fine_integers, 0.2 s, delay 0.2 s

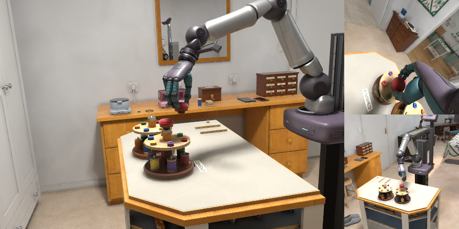R 632 114 240, 0 0 -100, 81 58 0, 38, tips 15 20 124, 24 74 125, 6 73 125, -10 41 60, -22 41 54. Base. Camera 852 1077 432, -19 -96 -23, -98 20 -5
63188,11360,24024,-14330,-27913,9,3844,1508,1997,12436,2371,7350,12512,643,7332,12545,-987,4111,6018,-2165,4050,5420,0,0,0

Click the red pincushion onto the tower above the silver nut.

67152,1299,23993,-14635,-27718,3,2377,1408,2697,12336,2338,7049,12465,638,6886,12441,-998,4125,6016,-2134,4050,5401,-24,7,2
